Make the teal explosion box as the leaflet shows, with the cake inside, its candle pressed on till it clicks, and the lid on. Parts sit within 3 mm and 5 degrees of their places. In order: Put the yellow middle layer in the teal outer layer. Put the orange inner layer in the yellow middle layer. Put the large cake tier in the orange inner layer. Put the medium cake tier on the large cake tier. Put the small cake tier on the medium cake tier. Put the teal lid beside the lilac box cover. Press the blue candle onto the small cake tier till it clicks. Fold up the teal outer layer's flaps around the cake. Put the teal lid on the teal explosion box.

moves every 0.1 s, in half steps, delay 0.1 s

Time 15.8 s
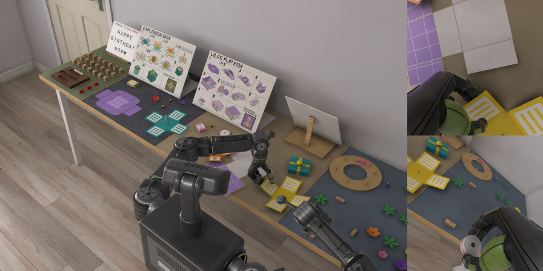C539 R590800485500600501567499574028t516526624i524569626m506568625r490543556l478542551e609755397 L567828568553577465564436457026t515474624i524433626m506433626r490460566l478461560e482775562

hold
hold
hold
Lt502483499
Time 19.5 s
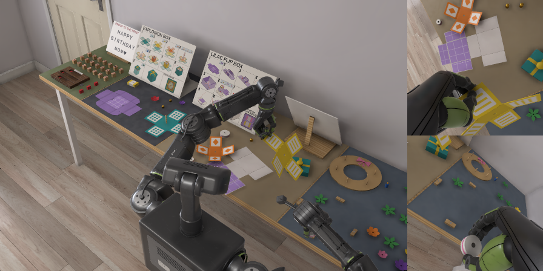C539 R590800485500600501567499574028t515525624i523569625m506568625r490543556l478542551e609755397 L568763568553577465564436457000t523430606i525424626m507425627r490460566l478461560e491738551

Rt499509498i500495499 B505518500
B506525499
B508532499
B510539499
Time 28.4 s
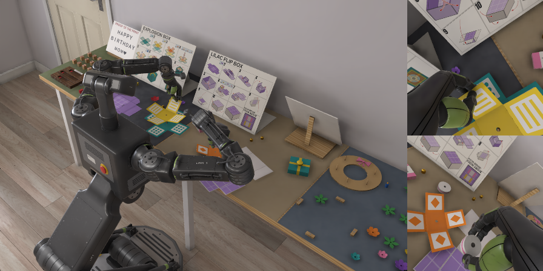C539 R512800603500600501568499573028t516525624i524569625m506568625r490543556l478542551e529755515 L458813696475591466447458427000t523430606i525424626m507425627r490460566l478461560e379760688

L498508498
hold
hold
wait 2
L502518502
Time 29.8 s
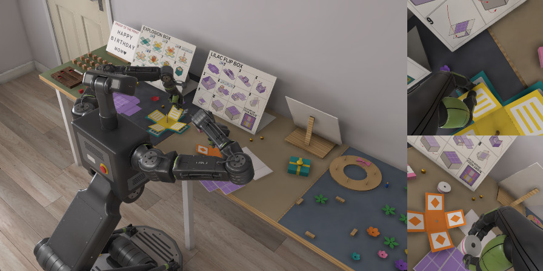C539 R512799603500600501568499573028t515525624i524569625m506568625r490543556l478542551e529754515 L459826698476591466446458427000t523430606i525424626m507426627r490460566l478461560e381766689

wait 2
Lt502489490i499511499m500506499
Lt501495496i499505500m500503500
Lt500501500i500499500m500499500
L498500502t500503501i500498500m500497500
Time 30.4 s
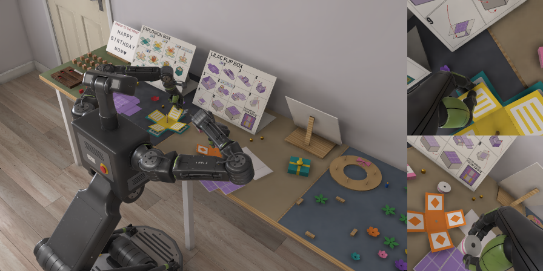C539 R512800603500600501568499573028t515525624i524569625m506568625r490543556l478542551e529754515 L459826698476591466446458427000t523430606i525421626m507425627r490460566l478461560e381766689

L508496513
L520488526
L523470530t498512507i499501500m500503500
L522454528t497520510m500507499
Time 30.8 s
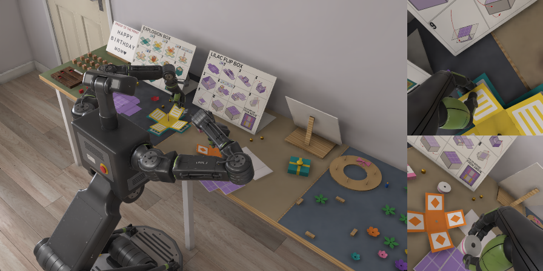C539 R512800604500600501568499573028t515525624i524569625m506568625r490543556l478542551e529754515 L463822703475591465447458427000t522438610i525421626m507425627r490460566l478461560e385765688

L513436518t496522511i499503499m499508499
L505426509t496523510i499507499m499506499
L502432502t496519507i499509499e509466493
L500450500t497516505i499509500
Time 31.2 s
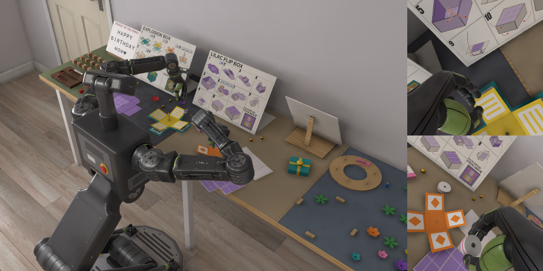C539 R512800603500600501568499573028t515525624i524569625m506568625r490543556l478542551e529755515 L465810706476591466447458427017t518462621i524427625m506431626r490460566l478461560e388759687

L498472500t498510503
Lt499506502
Lt499504501
Rt501509498 Lm500501499
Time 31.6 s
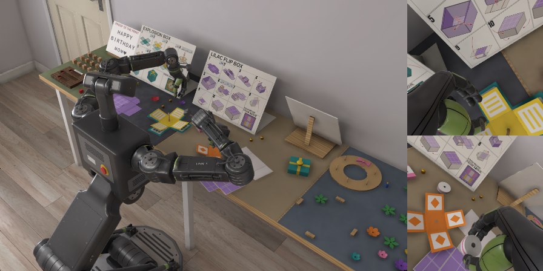C539 R512799604500600501568499573028t515525624i524569625m506568625r490543556l478542551e529755515 L465806706475591466447458427025t515473624i523433626m506432626r490460566l478461560e389757687

hold
hold
L498498498
hold
L498498498
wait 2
Lt500506500i500494500m500494501
Lt500518500i500482500m500482501
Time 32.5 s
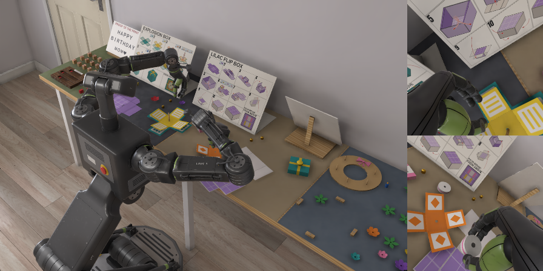C539 R512800603500600501568499573028t515525624i524569625m506568625r490543556l478542551e529755515 L465807705475591466447458427028t515474625i523432626m506432625r490460566l478461560e388757687

Lt500529500i500471500m500471500
Lt500531499i500469499m500467500
Lt500523498m500477499
Li500490498
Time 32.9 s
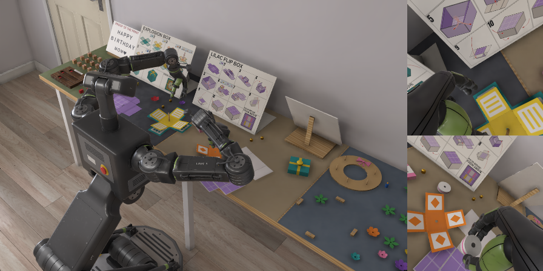C539 R512800603500600501568499573028t515525624i524569625m506568625r490543556l478542551e529755515 L465807705475591466447458427096t515510624i524396625m506395626r490460566l478461560e388757687

hold
hold
hold
L513500482498496502500t500495501i500506500m500506500
L528504464496490501500t500489501i500512500m500512500
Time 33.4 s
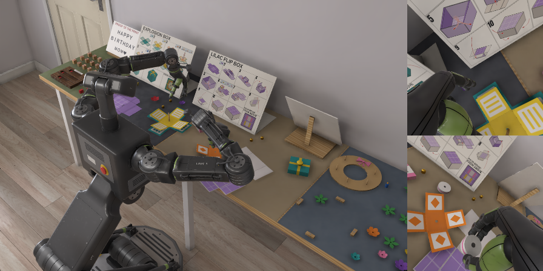C539 R512799604500600501568499573028t515525624i524569625m506568625r490543556l478542551e529755515 L466807704475590465448457426096t515511623i523397625m506394625r490460566l478461560e390757686

L545506447493484503500t500485501i500512500m500512500
L555508434491480505500t500487500i500511500m500512500
L561508427491480505500t500488500i500513500m500512500
L561510427491478505500t500487500i500513500m500512500e561500476
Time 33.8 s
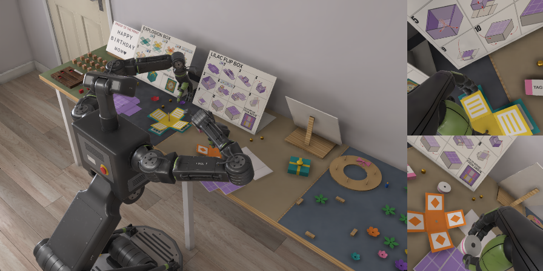C539 R512800603500600501568499573028t515525624i524569625m506568625r490543556l478542551e529755515 L476808692478588458458452423071t515496624i523411625m506408625r490460566l478461560e401758683

L559510427491478505500t500487500i500512500m500512500e563498472
L558508429491478503500t500489500i500512500m500512500e562502470
L559508427489478502500t500491500i500511500m500512500e562508466
L561508427489478502500t500491500i500505500m500511500e565508460
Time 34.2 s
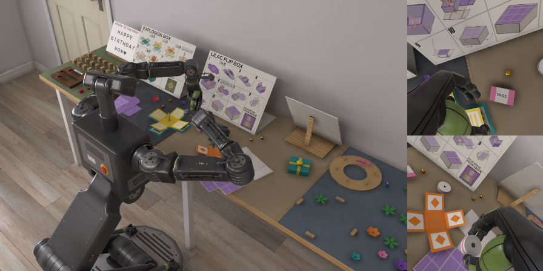C539 R512800603500600501568499573028t515525624i524569625m506568625r490543556l478542551e529755515 L492811674484584448474445420038t515480624i523429625m506426625r490460566l478461560e415759676

L561510427489478502500t500498500i500504500m500505500
L558510429491478503500t500497500m500503500
L556508430491480503500
L551508435492480501500t501490498i500505499m500505499r500500498l501500498
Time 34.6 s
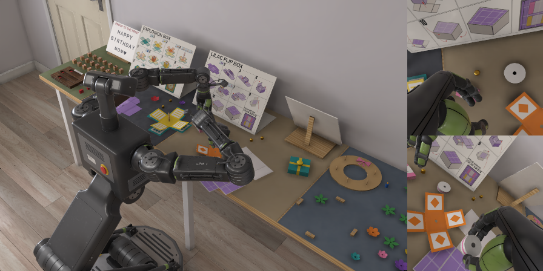C539 R512800603500600501568499573028t515525624i524569625m506568625r490543556l478542551e529755515 L504813659490580441487440421029t515476625i523433625m506432625r490460566l478461560e429761666

L539506448492484499500t500496499i500502499m500502499r500500499l501500500
L528502464494490499500t499500500i500499500m500499500r500500501
L513500482498494500500t499503501m500498501r500500501l500500501
hold
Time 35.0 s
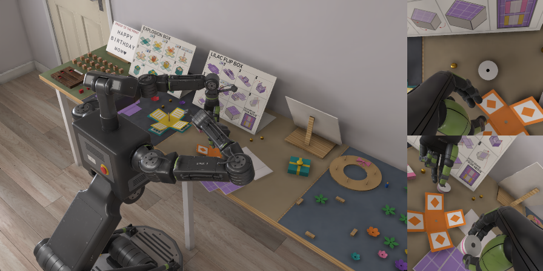C539 R512800603500600501568499573028t515525624i524569625m506568625r490543556l478542551e529755515 L513814649496577436496436423023t515472624i523434625m506433625r490460566l479461559e435763659

Lt500501500
hold
hold
hold
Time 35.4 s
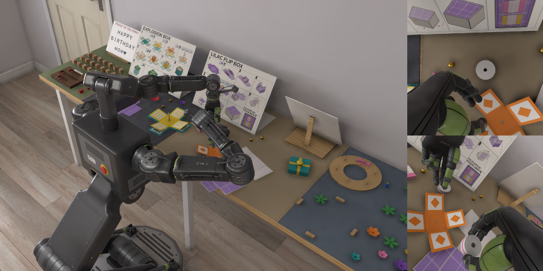C539 R512800603500600501568499573028t515525624i524569625m506568625r490543556l478542551e529755515 L513814649497577436496436423026t515474624i523433625m506433626r490460566l479461560e435763659

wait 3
L498522510498500500500
L499546518
L498556514
L497552506500502500500e504524499
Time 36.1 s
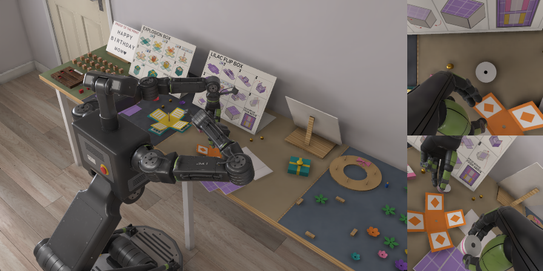C539 R512800603500600501568499573028t515525624i524569625m506568625r490543556l478542551e529755515 L513821651497576436496435424026t515474624i523433625m506433626r490460566l479461560e435768659

L497544495e505514497
L496532485e500516498
L496516475e500512500
L497502471
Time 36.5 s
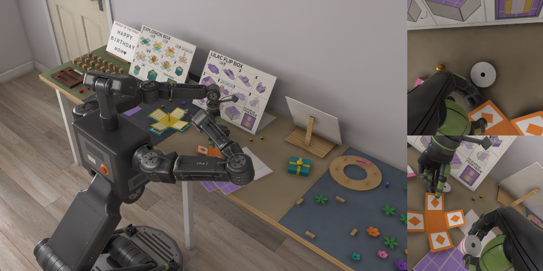C539 R512800603500600501568499573028t515525624i524569625m506568625r490543556l478542551e529755515 L513830649496576436495435424025t515474624i523433625m506433625r490460566l479461560e435771659

L496490477m500499500
L496482485
L497476491
L498478489
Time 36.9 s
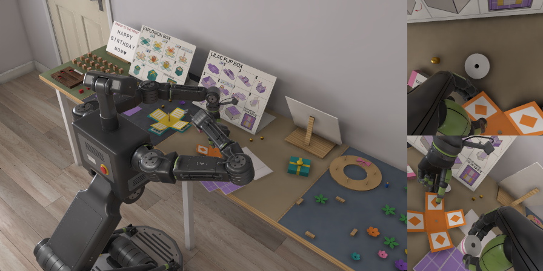C539 R512800603500600501568499573028t515525624i524569625m506568625r490543556l478542551e529755515 L512828645496576436495436424026t515474624i523433625m506433625r490460566l479461560e435769659

L495488491
L495500493
hold
L498500500
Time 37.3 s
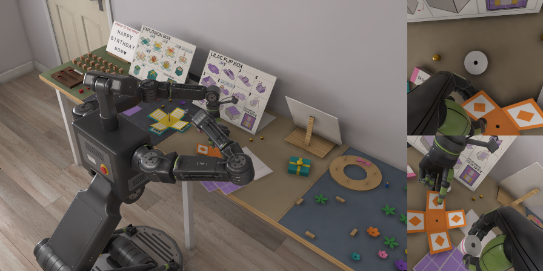C539 R512800603500600501568499573028t515525624i524569625m506568625r490543556l478542551e529755515 L512827643496576436495435424026t515474624i523433625m506432625r490460566l479461560e435769660

hold
hold
Lt501494500
Lt504474495
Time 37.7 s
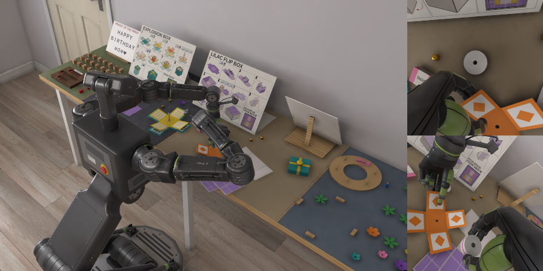C539 R512800603500600501568499573028t515525624i524569625m506568625r490543556l478542551e529755515 L512827643496576436495435424025t515473624i523433625m506432625r490460566l479461560e435769659

Lt506465486
Lt507465482
Lt505474483
Lt504479483
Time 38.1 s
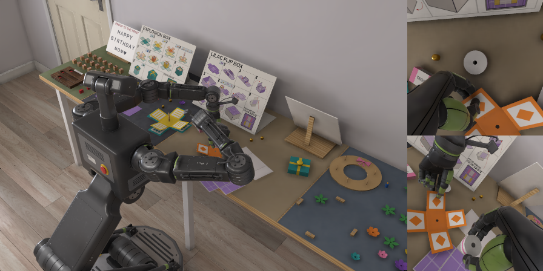C539 R512800603500600501568499573028t515525624i524569625m506568625r490543556l478542551e529755515 L512827643496576436495435424000t522436610i524429626m506430626r490460566l479461560e435769659

Lt504478480
Lt503481482i500506499m500504499
Lt502486487i499509499m500507498
Lt502490491
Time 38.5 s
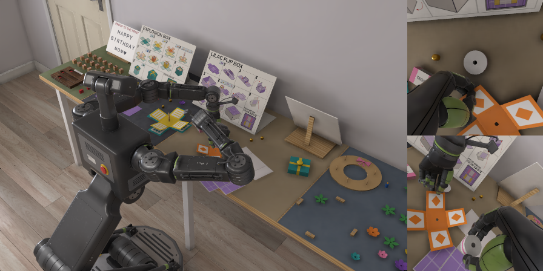C539 R512800603500600501568499573028t515525624i524569625m506568625r490543556l478542551e529755515 L512827643496576436495435424000t522428604i525423626m507424627r490460566l479461560e435769659

Lt502492493
hold
L498494500
L496474499
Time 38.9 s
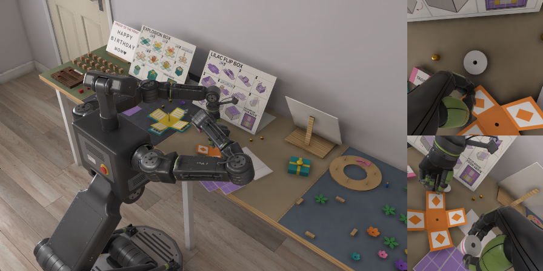C539 R512800603500600501568499573028t515525624i524569625m506568625r490543556l478542551e529755515 L512827643496576436495435424000t522428605i524423626m507425627r490460566l479461560e435769659

L496448499
L496424499
L493408503500498500500
L478404513500492500500e482446511
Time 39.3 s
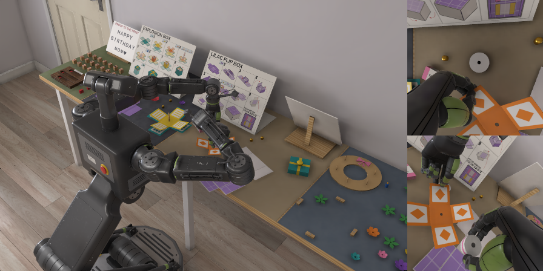C539 R512800603500600501568499573028t515525624i524569625m506568625r490543556l478542551e529755515 L512809644497577436497436424000t522428605i524423626m507425627r490460566l479461560e435762659

L461406526500486500500e465444527
L447412536500482500500
L441420539500478500500
L434430544500476500500
